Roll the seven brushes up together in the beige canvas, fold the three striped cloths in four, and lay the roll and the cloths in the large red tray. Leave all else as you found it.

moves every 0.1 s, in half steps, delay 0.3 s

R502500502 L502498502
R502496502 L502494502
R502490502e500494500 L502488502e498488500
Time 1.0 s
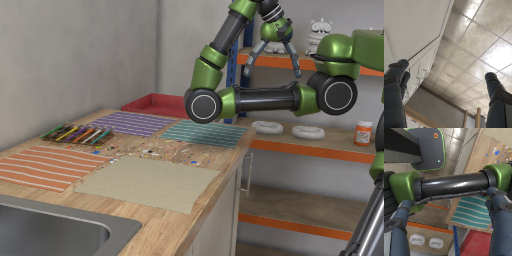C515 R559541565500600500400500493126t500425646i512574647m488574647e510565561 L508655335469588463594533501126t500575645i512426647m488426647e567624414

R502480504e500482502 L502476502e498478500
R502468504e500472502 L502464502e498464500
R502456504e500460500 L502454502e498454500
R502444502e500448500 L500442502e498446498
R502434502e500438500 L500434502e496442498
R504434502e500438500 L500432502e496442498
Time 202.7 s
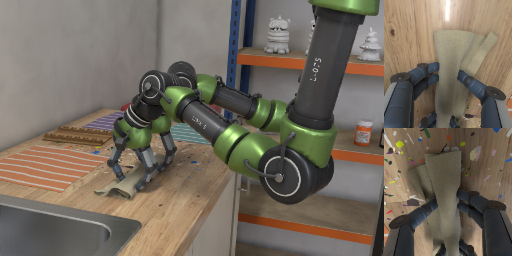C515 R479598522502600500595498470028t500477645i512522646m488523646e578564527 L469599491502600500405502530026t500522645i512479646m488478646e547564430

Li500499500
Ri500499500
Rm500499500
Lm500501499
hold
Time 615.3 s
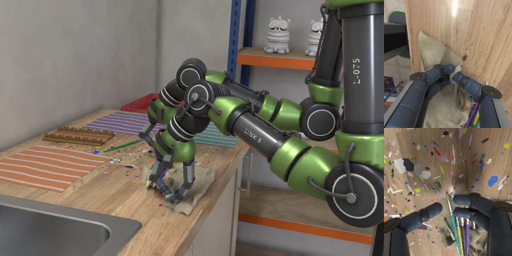C515 R484597540500600500597500476016t500483629i512516631m488516631e584565529 L495599476504600507403503525000t500514643i512503644m488504645e570563409

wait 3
R502504498
R502510496498500498500
R502514494
R500516494
R500516496500500498500
R502516498
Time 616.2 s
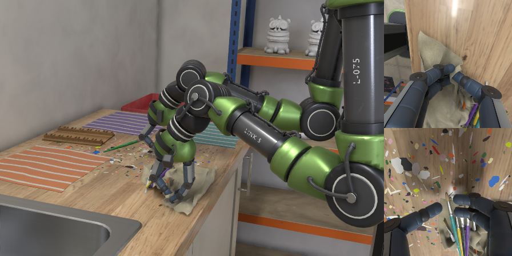C515 R484599539501600500597499476016t500483629i512516631m488516631e584565529 L495599476504600507403503525000t500514643i512503644m488504645e570563409

R502514498
R502510498
hold
hold
hold
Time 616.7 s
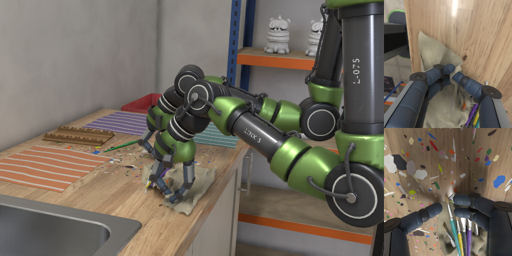C515 R484602539502600499597498476016t500483629i512516631m488516631e584565529 L495599476504600507403503525000t500514643i512503644m488504645e570563409

hold
hold
Rt500505500i500495500m500495500
hold
Ri500495500m500495500
Rt500505500i500494500m500495500
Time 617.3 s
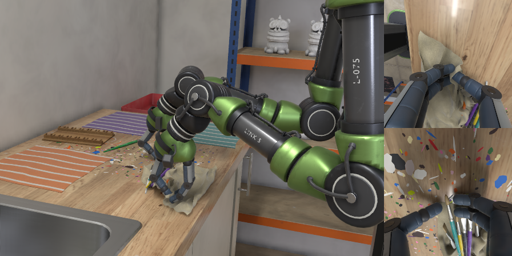C515 R484602539502600499597498476016t500483629i512516631m488516631e584565529 L495599476504600507403503525000t500514643i512503644m488504645e570563409

Rt500505500i500495500m500495500
Ri500494500m500495500
Rt500500499i500499499m500499499
Rt500501498i500499498m500498498
Rt500502498i500499498m500498498
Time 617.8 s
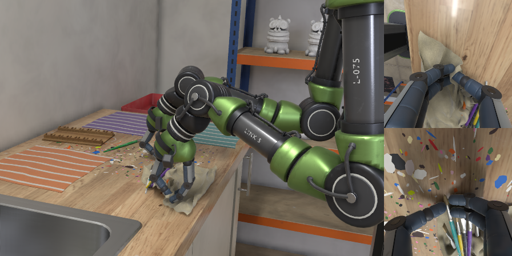C515 R484602539502600499597498476004t500489629i512509631m488510631e584565529 L495599476504600507403503525000t500514643i512503644m488504645e570563409

hold
hold
Ri500498499
hold
R502498500
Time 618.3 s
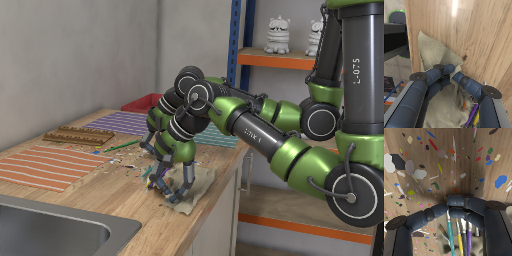C515 R484602539502600499597498476000t500491628i512507630m488507630e584565529 L495599476504600507403503525000t500514643i512503644m488504645e570563409

R502494500
R502490500m500498499
R502488502
R502490502
hold
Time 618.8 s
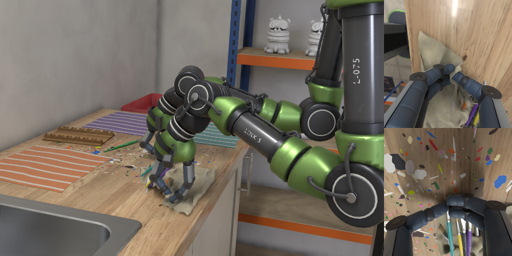C515 R484602539502600499597498476000t500491628i512506630m488507630e584565529 L495599476504600507403503525000t500514643i512503644m488504645e570563409

R502496500t500502500
hold
hold
Ri500498499
Rt500502499i500499500m500498499
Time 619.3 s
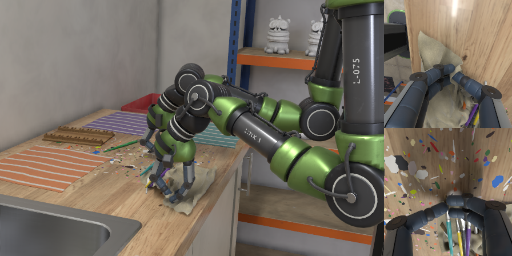C515 R484601539502600499597498476000t500491628i512506630m488507630e584565529 L495599476504600507403503525000t500514643i512503644m488504645e570563409

hold
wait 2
R502496504500502500500t500503499i500499500m500497499
R503492508500504500500t500503498
R503490512500506500500i500498500
R505488516500508500500t500504498m500496498
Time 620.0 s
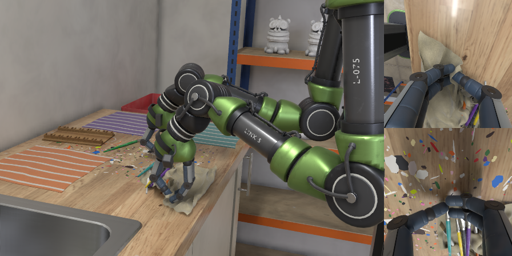C515 R484601539502600499597498476000t500492629i512505629m488507630e584565529 L495599476504600507403503525000t500514643i512503644m488504645e570563409

R505486520500510500500
R506486524500510500500m500495498
R506486530500510500500
R506486534500512500500
R504486536502512502500
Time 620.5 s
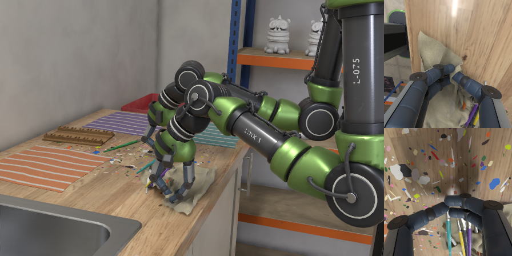C515 R484599542502600499596498472000t500492629i512503629m488507631e583565529 L495599476504600507403503525000t500514643i512503644m488504645e570563409

R504488534502510502500
R504490532502510502500
R504492530500508500500
R502494526500508500500
R501496522500506500500
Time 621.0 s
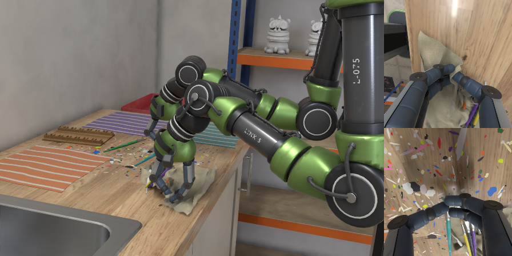C515 R485596548501600499593499464000t500492629i512503629m488507631e582565529 L495599476504600507403503525000t500514643i512503644m488504645e570563409

R501498514
hold
hold
hold
hold
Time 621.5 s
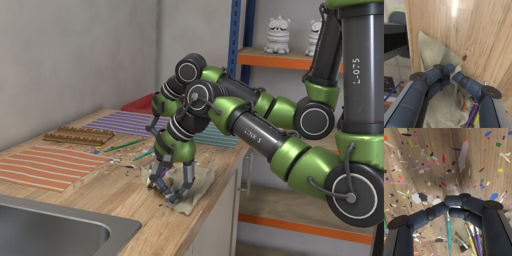C515 R485595554501600499591499459000t500492629i512503629m488507631e581565530 L495599476504600507403503525000t500514643i512503644m488504645e570563409

R500498506500502500500
R499498514500504500500
R497498522
R498500528500506502500
R496500534500508502500
R493500541500508502500
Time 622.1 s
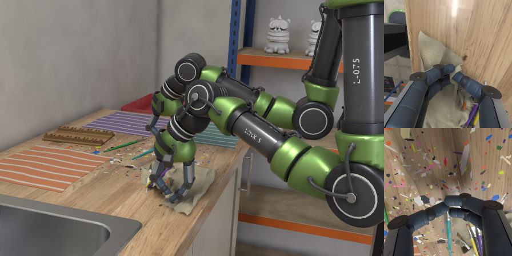C515 R485595555501600499591499458000t500492629i512503629m488507631e581565530 L495599476504600507403503525000t500514643i512503644m488504645e570563409

R489500545502510500500
R487500549502510500500
R486500553502512500500
R486500553500512502500
R484500553500512502500
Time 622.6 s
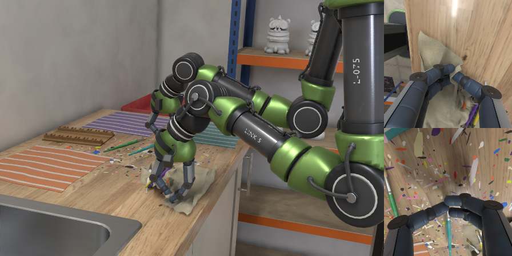C515 R483596563501600500588499453000t500492629i512503629m488507631e578564531 L495599476504600507403503525000t500514643i512503644m488504645e570563409

R483502551500512502500
R481506549502510500500
R481510545502508500500
R482514537502506500500
R488518527
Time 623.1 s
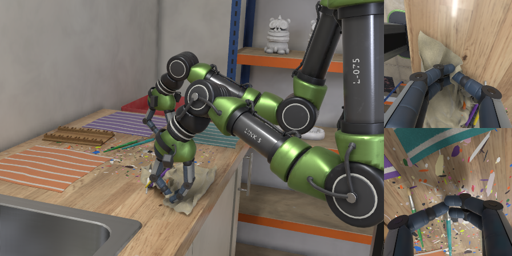C515 R480596574500600499584500446000t500492629i512503629m488507631e573563535 L495599476504600507403503525000t500514643i512503644m488504645e570563409

R493522516500504500500
R497522508
R498516504
R500512502
R500506500
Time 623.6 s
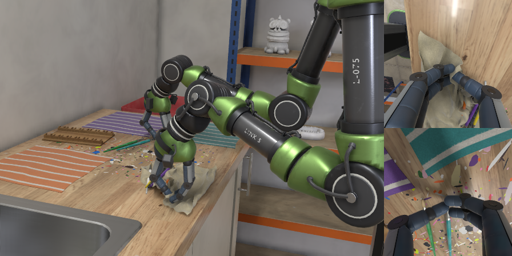C515 R476600581500600500582500443000t500492629i512503629m488507631e568562537 L495599476504600507403503525000t500514643i512503644m488504645e570563409

hold
hold
hold
Ri500499499m500494496
hold
Rt500502499m500497498
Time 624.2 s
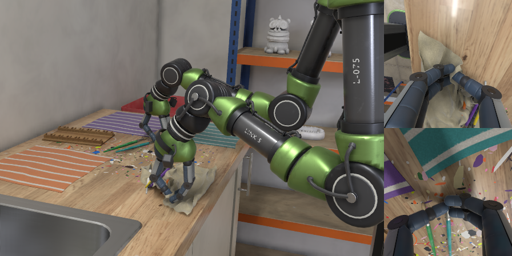C515 R476602581500600500582500442000t500492629i512503629m488507631e568562537 L495599476504600507403503525000t500514643i512503644m488504645e570563409

Rt500501500i500500501m500500501
Rt500499500i500502501m500502501
Rt500497500i500503501m500504501
Rt500495500i500505500m500505500
Rt500493500i500511501m500507500
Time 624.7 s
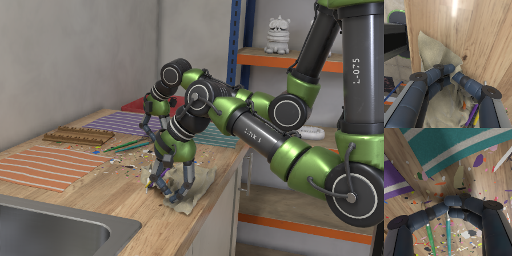C515 R476602581500600500582500442000t500492630i512503629m488507630e568562537 L495599476504600507403503525000t500514643i512503644m488504645e570563409

Ri500513501
hold
Ri500505501
Ri500500501
hold
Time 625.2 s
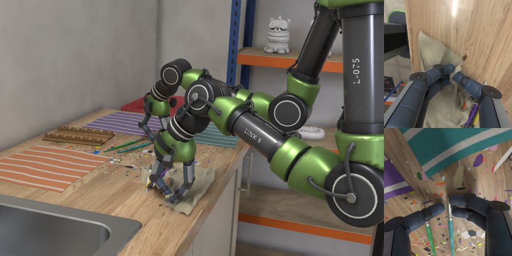C515 R476602581500600500582500442010t500485630i512512630m488514631e568562537 L495599476504600507403503525000t500514643i512503644m488504645e570563409

hold
hold
R502488498
R502476496
R503464486500494502500
R504458470500490502500
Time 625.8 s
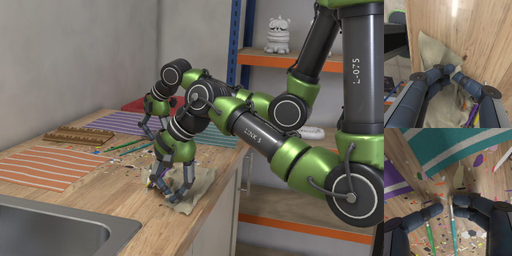C515 R476602581500600500582500442014t500484630i512515631m488515631e568562537 L495599476504600507403503525000t500514643i512503644m488504645e570563409

R506462445500484500500
R507470423500482500500
R508478409500482500500
R510484403500482500500
R507488401500484500500
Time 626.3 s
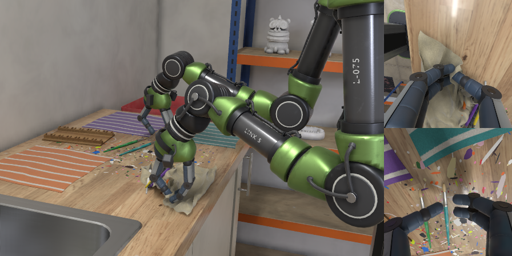C515 R477595576500600500585500447014t500484630i512515631m488515631e569562536 L495599476504600506403503525000t500514643i512503644m488504645e570563409

R507492401498484500500
R505496401498482498500
R505498401498480498500
R503500402498476498500
R501502402498474498500
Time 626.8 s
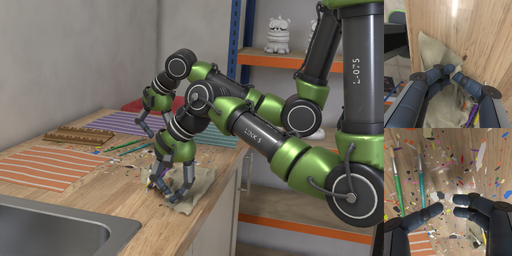C515 R478593558500600501590501457014t500484630i512515631m488515631e574564532 L495599476504600507403503525000t500514643i512503644m488504645e570563409

R499504402498474498500
R500508406498474498500
R499514422498476498500
R500518440498480498500
R499520460498484500500
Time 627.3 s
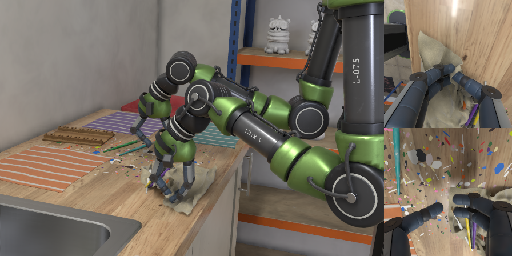C515 R478593535501600500597499474014t500484630i512515631m488515631e576564529 L495599476504600507403503525000t500514643i512503644m488504645e570563409

R500518476
hold
R502506496500498500500
hold
hold
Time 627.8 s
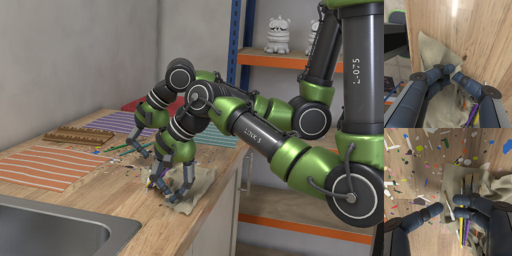C515 R478596525502600499599498486014t500484630i512515631m488515631e577564528 L495599476504600507403503525000t500514643i512503644m488504645e570563409

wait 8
R501500492500498500500
R499500486500496500500
R497502480500494500500
R497504478500492500500
R497508480500492500500
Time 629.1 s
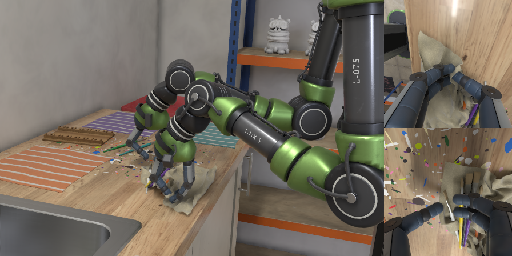C515 R478597525502600499599498487014t500484630i512515631m488515631e577564527 L495599476504600507403503525000t500514643i512503644m488504645e570563409

R499512484500490500500
R499516490
R502518494
R502518498
R504514500
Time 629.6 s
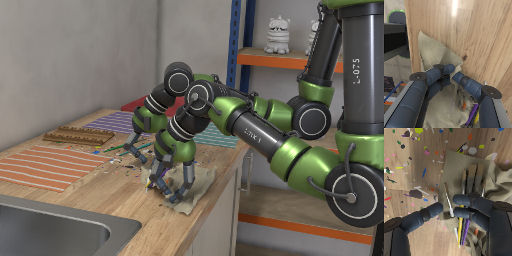C515 R477599521502600500600498492014t500484630i512515631m488515631e576564527 L495599476504600507403503525000t500514643i512503644m488504645e570563409

R502508500
hold
hold
R502502500m500501500
hold
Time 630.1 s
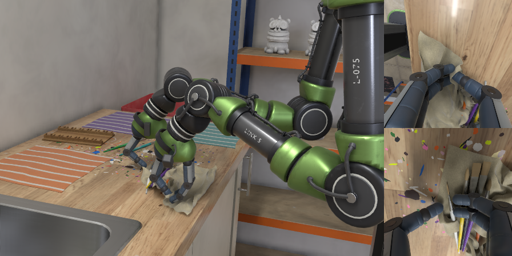C515 R477602520502600500600498494014t500484630i512515631m488515631e577564527 L495599476504600507403503525000t500514643i512503644m488504645e570563409

hold
hold
hold
Rm500501501
Rt500505500i500495500m500496501
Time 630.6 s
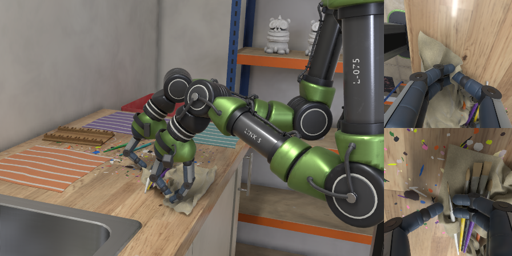C515 R477602520502600500600498494014t500484630i512515631m488515630e577564527 L495599476504600507403503525000t500514643i512503644m488504645e570563409

hold
Rt500505500i500495500m500495500
Rt500505500i500495500m500495500
Rt500505500i500495500m500495500
Rt500505500i500495500m500500501
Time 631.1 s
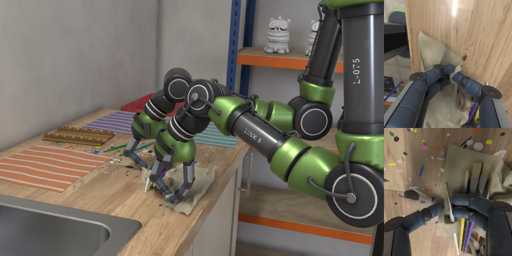C515 R477602520502600500600498494008t500487630i512512631m488512631e577564527 L495599476504600507403503525000t500514643i512503644m488504645e570563409

Rt500499500i500494500m500501500
Rt500502499i500498499m500498499
Rt500504497i500497497m500496498
Ri500497497
hold
